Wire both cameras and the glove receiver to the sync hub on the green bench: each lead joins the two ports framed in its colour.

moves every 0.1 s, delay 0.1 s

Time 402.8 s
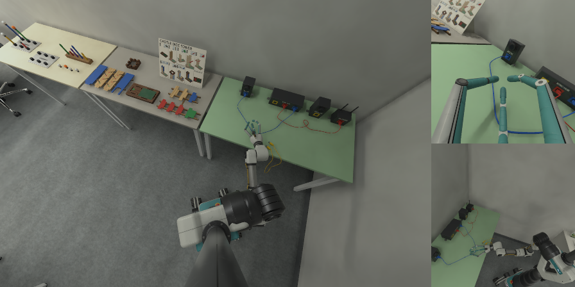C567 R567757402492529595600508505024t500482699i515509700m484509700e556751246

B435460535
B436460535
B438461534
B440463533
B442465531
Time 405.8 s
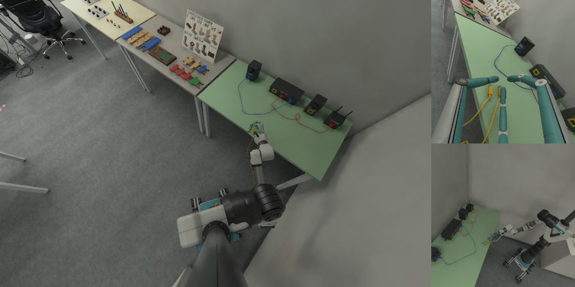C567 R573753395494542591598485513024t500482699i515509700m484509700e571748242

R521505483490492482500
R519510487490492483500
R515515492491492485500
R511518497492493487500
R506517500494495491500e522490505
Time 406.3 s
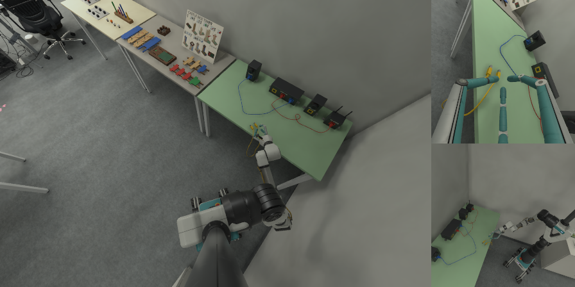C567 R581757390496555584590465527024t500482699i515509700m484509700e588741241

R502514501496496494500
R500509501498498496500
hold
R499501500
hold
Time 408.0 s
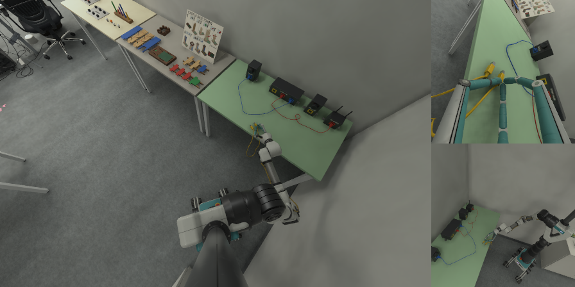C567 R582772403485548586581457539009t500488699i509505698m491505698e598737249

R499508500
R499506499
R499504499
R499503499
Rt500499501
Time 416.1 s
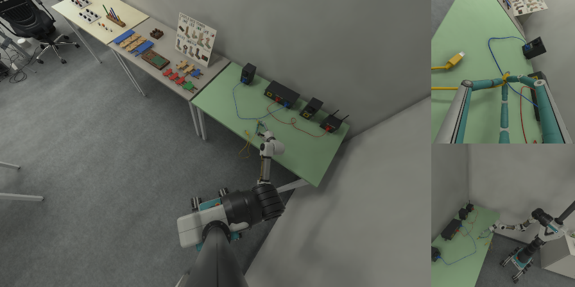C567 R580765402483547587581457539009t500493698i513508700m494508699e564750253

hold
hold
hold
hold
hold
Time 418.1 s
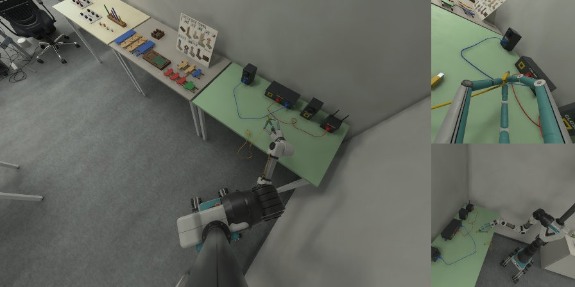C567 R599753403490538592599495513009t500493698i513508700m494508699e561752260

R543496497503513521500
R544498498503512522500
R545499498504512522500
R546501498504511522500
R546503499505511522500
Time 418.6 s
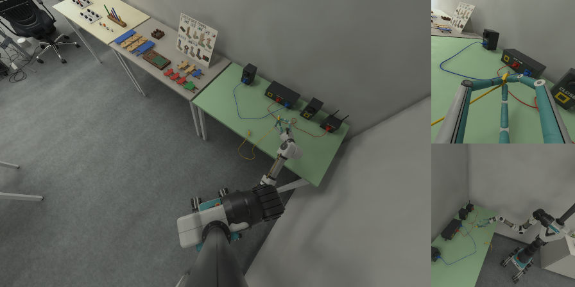C567 R617751402495532595597525497009t500493698i513508700m494508699e563751266

R546503500505511522500
R546505500505511523500
R545505501505511523500
R544507501505510523500
R543508502505510522500
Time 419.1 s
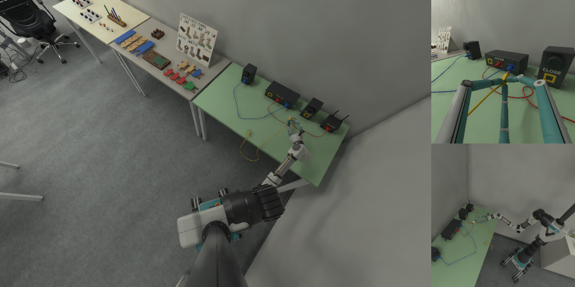C567 R636753403500525597582555486009t500493698i513508700m494508699e567749273

R543510503505510522500
R542511505506510523500
R540512506506509523500
R537514508507509523500
R534515509507508522500
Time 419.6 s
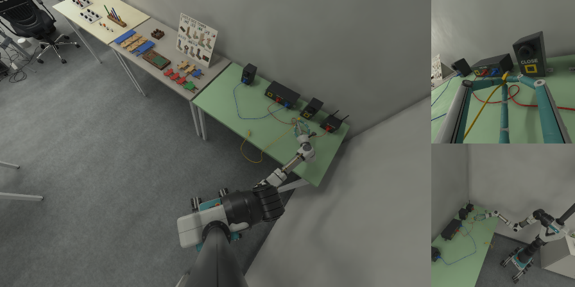C567 R654757405506518598558579481009t500493698i513508700m494508699e573746281

R527515509506507520500
R521513509505506517500
R513510507504505512500
R507506505503503508500
R503503502
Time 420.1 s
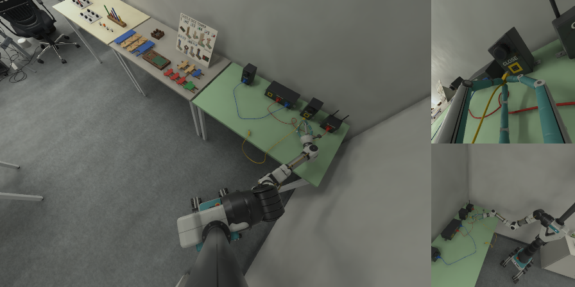C567 R666763409511512599533593485009t500493698i513508700m494508699e578741290

R501500501500501502500
hold
hold
hold
hold
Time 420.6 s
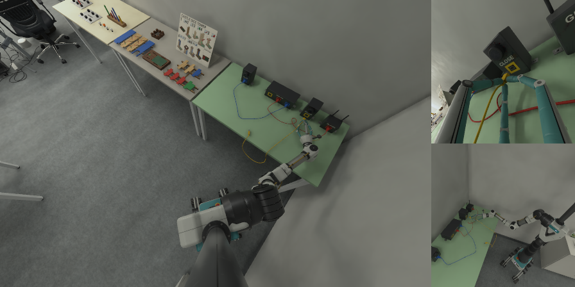C567 R667765410512512598529595485009t500493698i513508700m494508699e579741291

R500498498501500500500
hold
hold
R499497499
hold
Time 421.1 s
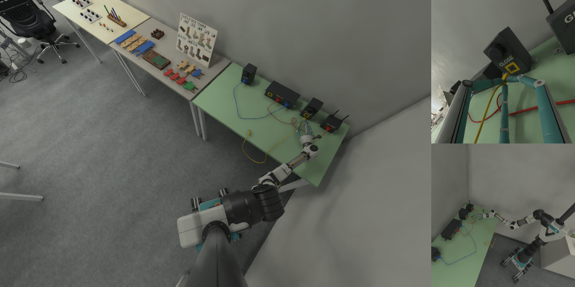C567 R667765410512511599529595485009t500493698i513508700m494508699e579741291

hold
R503499502499500500500
R507500505499500499500
R510501507
R509502507499501498500
R507501506498501498500
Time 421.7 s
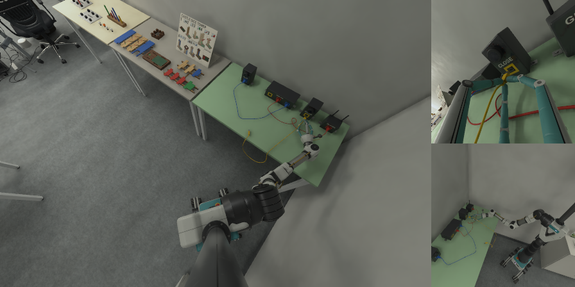C567 R669765412512512598529594485009t500493698i513508700m494508699e581739292

R505500505
R502500505
R501500505
R500500504
R499500504
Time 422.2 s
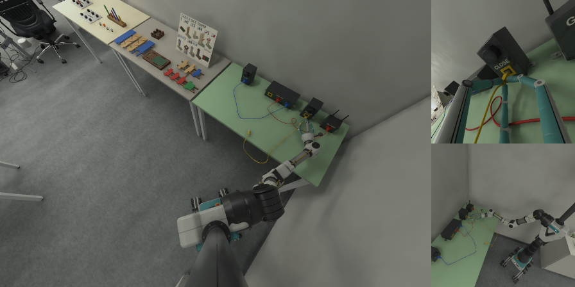C567 R671766414513514598531594483009t500493698i513508700m494508699e583737295

R499499503
R499499503
R499500503
R499500503
R499499503
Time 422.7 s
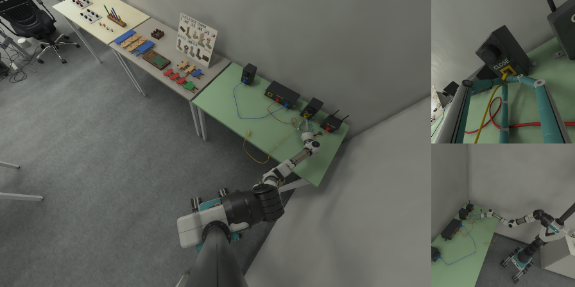C567 R671767416513514598531594483009t500493698i513508700m494508699e584736296

R500498502
R501498502500502500500
R501497502500505500500
R501497503500509500500
R500497503500512500500
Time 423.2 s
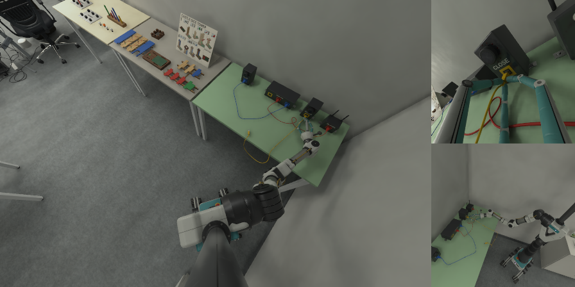C567 R672767417515514598530594482009t500493698i514508700m494508699e584736297

R498497502500514500500
R498497501500516500500
R497497502500516500500
R497497502501517500500
R497497502501517500500
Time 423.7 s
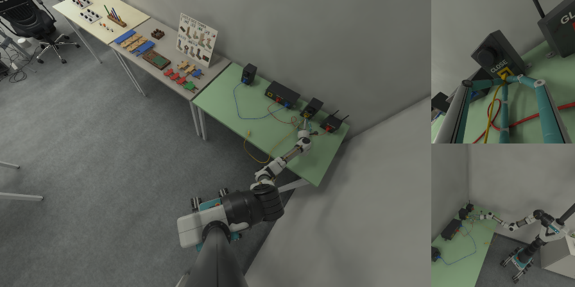C567 R672767418532514593526594476009t500493698i513508700m494508699e572739300

R497497502501516500500
R498496502500511500500
R499497501
hold
hold
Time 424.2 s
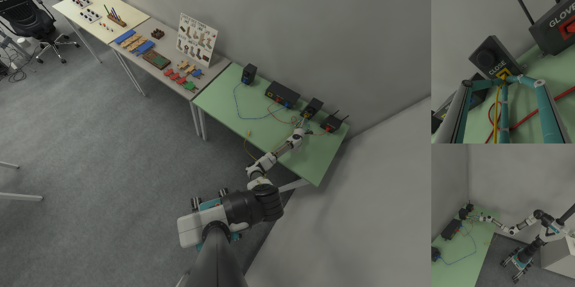C567 R673767418548514586522594472009t500494698i513508700m494509699e561739306

hold
Rt500509498m509489494
Rt500513497m511485493
hold
Rt500515496
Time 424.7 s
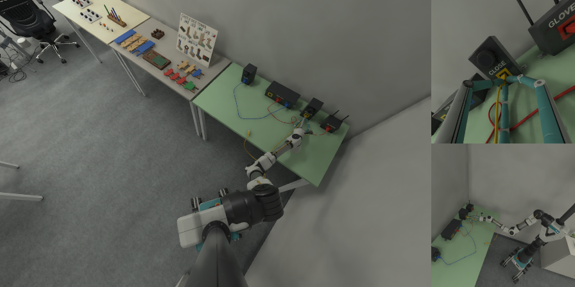C567 R673767418549514586522594472008t500495698i513508700m495510699e560738307

Rt500516494
Rt500518493
R501499500500501500500
hold
hold
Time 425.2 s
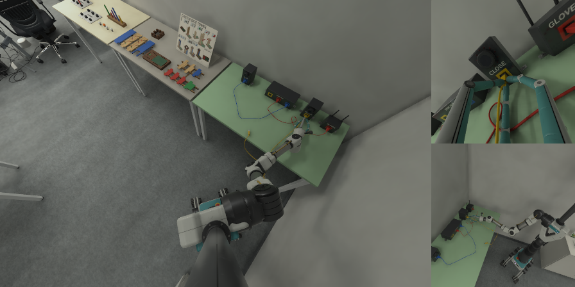C567 R673767418549514586522594472008t500497698i513508700m495512699e560738307

hold
R503499501t500507497
R504498503t500510495
R505498505t500514493
R506497506t500518492
R507498507t500520493
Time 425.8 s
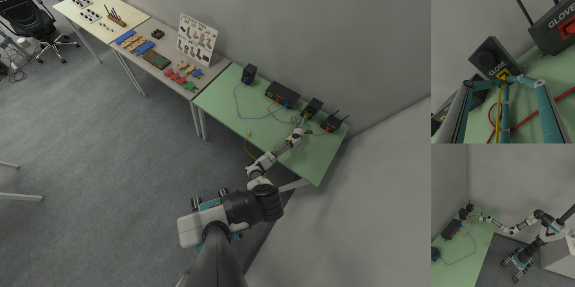C567 R673767419549514586521594472008t500497697i513508700m496512699e561738308

R508498507t500518494i500499500
R508498508
R509499509
hold
Rt500502500i499499499
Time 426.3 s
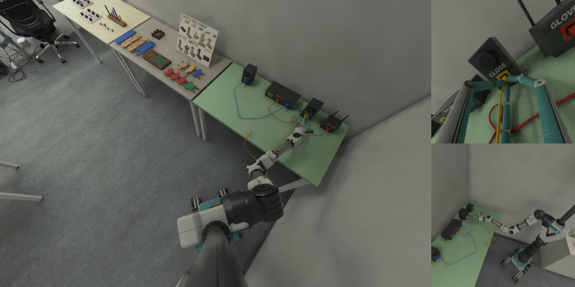C567 R675766421549514586521594472008t500500696i514508700m495514698e564737310

R508500507t500503500i498499499
Rt500505500
Rt500509499
Rt500512499
R508499507t500513498i498501500
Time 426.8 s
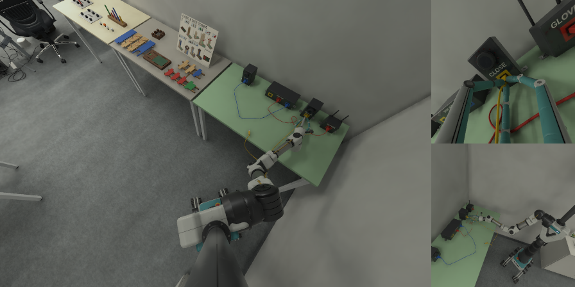C567 R676766421549514586521594472008t500498697i513507700m495512698e565737310

hold
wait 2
R506501504
R504502502
R502502499
R500502497
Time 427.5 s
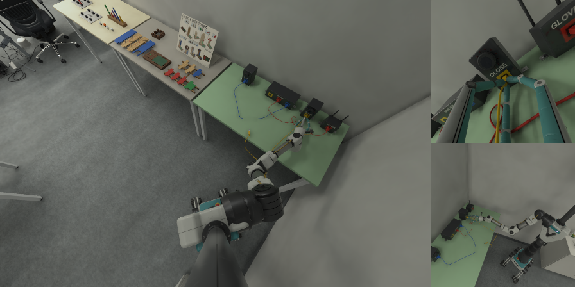C567 R676766421549514586522594472008t500499699i513508700m495513699e564737310

R499502496
R499501496
hold
Rt500514496i501499500
hold
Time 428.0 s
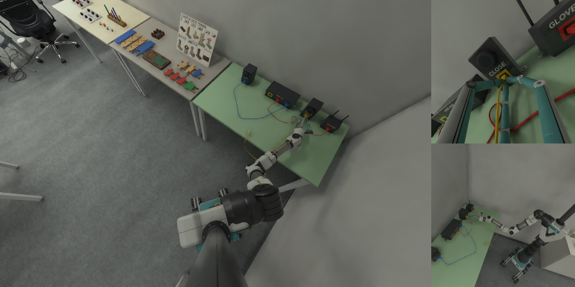C567 R673767418550514586521594473007t500497700i512508700m495510699e561738307

hold
Rt500514496
hold
Rt500514497
hold
hold
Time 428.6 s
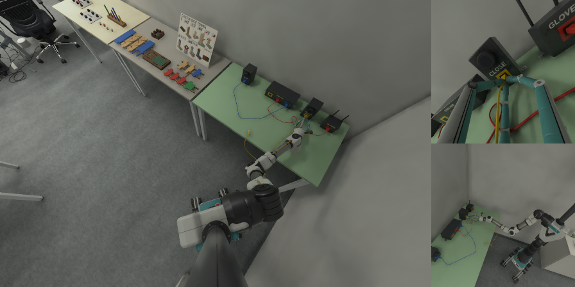C567 R673766418550514586522594473007t500497702i513507700m495511699e560738307

hold
R499499499500500500500t500491496i497498500m497495500
R499498499t500483496i501501500m491497500
Rt500480496i503502500m487498500
R498495498t500490499
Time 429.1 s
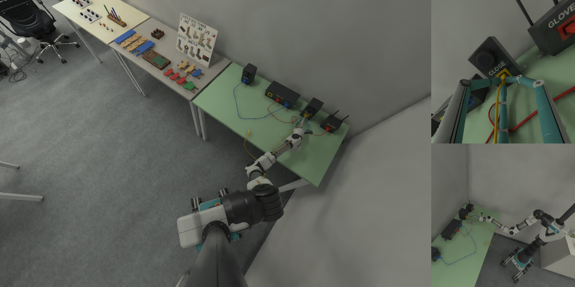C567 R672767418550514586522594473016t500485699i512507700m489507700e559738307

R497496497t500500501m497502500
R497497496t500504502m502501500
R496497495t500503501
R496497493
R495495492498499498500
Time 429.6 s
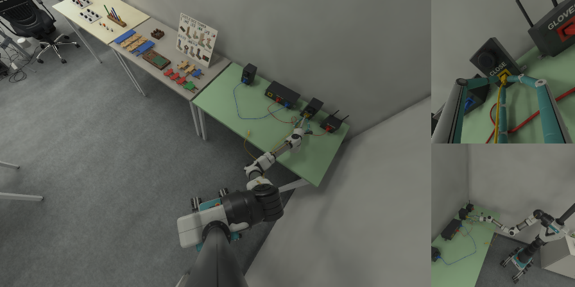C567 R671766417550514586522594473023t500482699i515509700m484509700e558739307

R494494490496499495500
R493492488492498491500
R491490485489497487500
R490489484487497484500
R491489484486496483500
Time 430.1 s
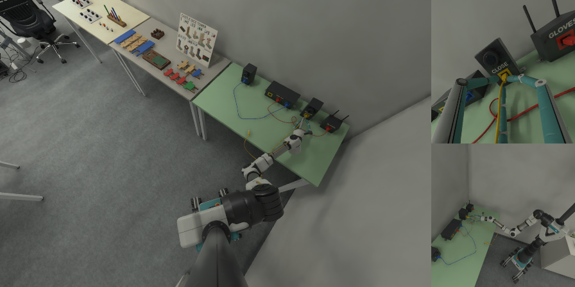C567 R669764413549517586532588465023t500482699i515509700m484508700e554740304

R492489486486496483500
R492490487486496483500
R493490488486495483500
R493490488486495483500
R493490489485495483500
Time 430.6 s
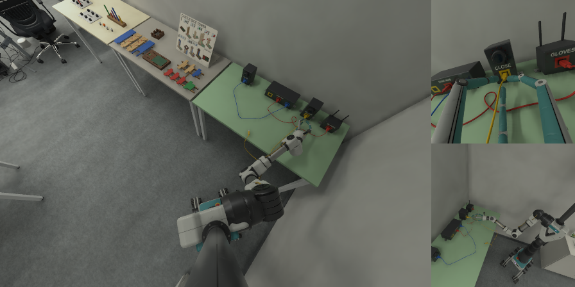C567 R666761407549522585554569451023t500482699i515509700m484509700e551743299

R494491490486495483500
R494491490486494483500
R494491490486494483500
R495490490486494483500
R494491491486494483500
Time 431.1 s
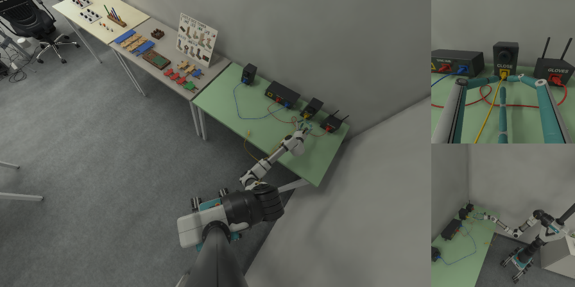C567 R664758403548527583571543445023t500482699i515509700m484509700e551746294

R494491491486493484500
R495492490486493484500
R496492491488494486500
R496494493491495489500
R497495495494497493500
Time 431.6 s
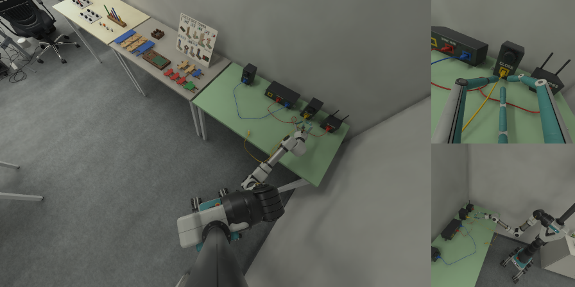C567 R662756400547533582583515446023t500482699i515509700m484509700e554748288

R498496497496498495500
hold
hold
hold
hold
B504503498
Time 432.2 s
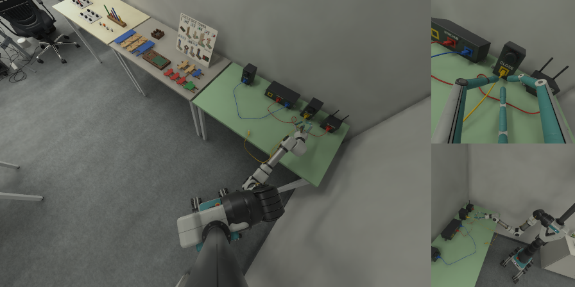C567 R662755399547534581585508447023t500482699i515509700m484509700e555748286

B511510493
R498498499 B521519488
B529527483
B536533479
B542537476
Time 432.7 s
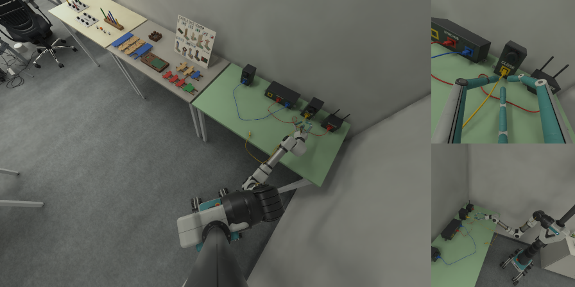C567 R659756399547534581585508447023t500482699i515509700m484509700e551748285

B547541473
B550543471
B552545470
B552545470
B551544470
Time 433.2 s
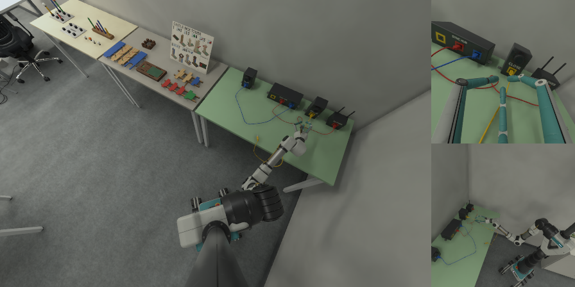C567 R661755399547534581585508447023t500482699i515509700m484509700e554748285

B548541472
B544538475
B538534478
B531528482
B524521486
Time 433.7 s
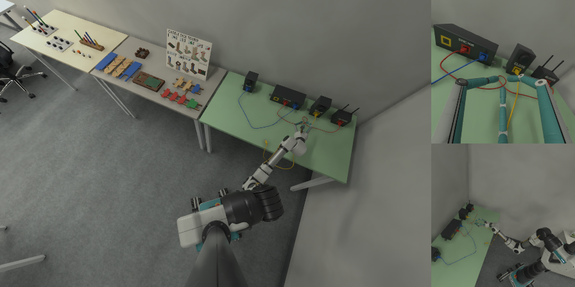C567 R663755399547534581585508447023t500482699i515509700m484509700e557748285

B515514491
B507506496
hold
hold
hold
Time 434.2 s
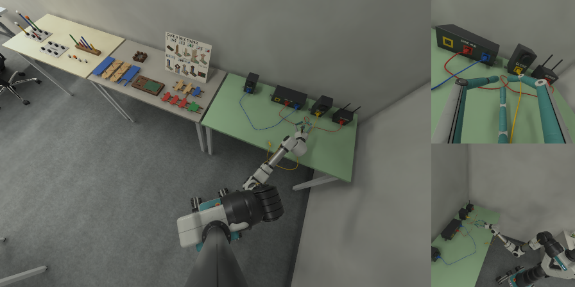C567 R664755400547534581585508447023t500482699i515509700m484509700e558748286

hold
hold
hold
hold
hold
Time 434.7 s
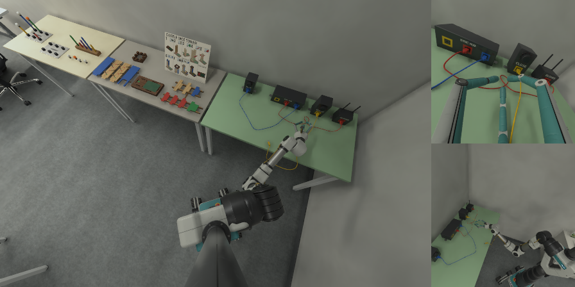C567 R662755399547534581585508447023t500482699i515509700m484509700e555748285

hold
R494496494498497498500
R486493487496494495500
R474491475493491493500
R463492466492489491500
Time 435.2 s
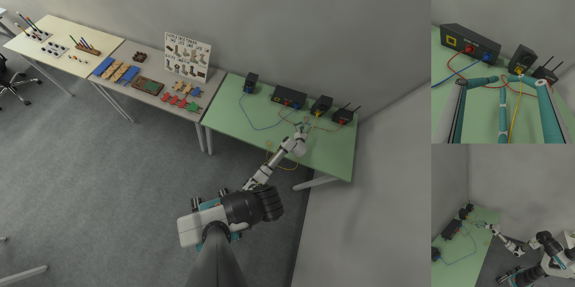C567 R659754397545534582587504450023t500482699i515509700m484509700e556749283

R455494460492489491500
R451496457493489491500
R450497457494489492500
R450498457494489492500
R451499457494490492500
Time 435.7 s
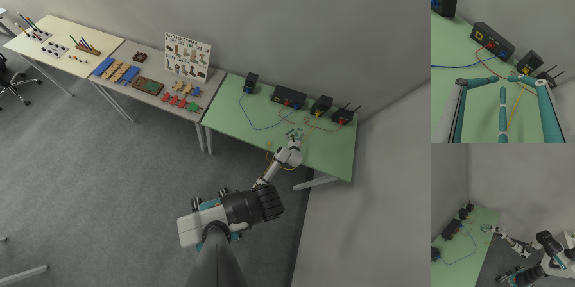C567 R641753382538538584593488464023t500482699i515509700m484509700e551753262

R451501457494490492500
R451502458494490492500
R450503458494489492500
R451505459495489492500e487483435
R451507459495488491500e499476426
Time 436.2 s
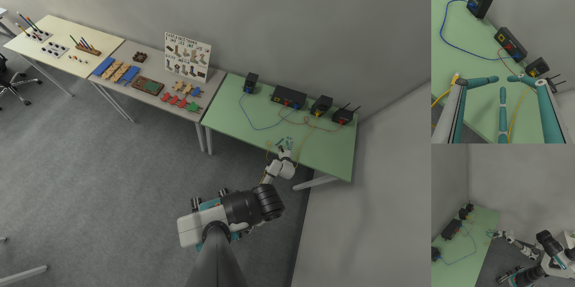C567 R621754365530542586594475479023t500482699i515509700m484509700e543751238

R451511461494487490500e514468418
R453514463494486490500e526462419
R460518470494487490500e532463433
R470519480495488492500e533470451
R481517490496491493500e528480472
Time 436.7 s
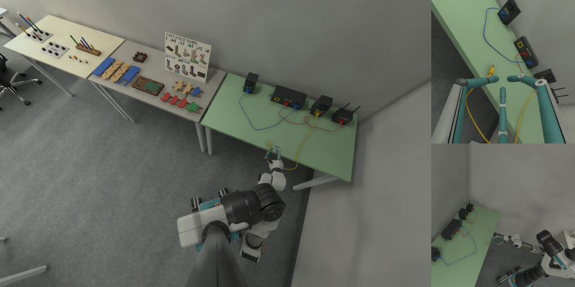C567 R602760351522545586592461498023t500482699i515509700m484509700e546739209

R490513497498493496500e521489486
R496508500499496497500e514495495
R498504501
R499502500
hold
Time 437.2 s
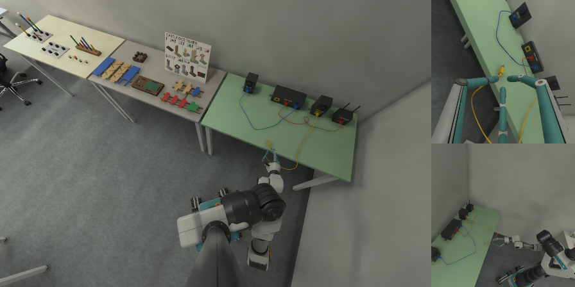C567 R599765350518547587590456506023t500482699i515509700m484509700e553733202

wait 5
R498500501
hold
hold
hold
hold
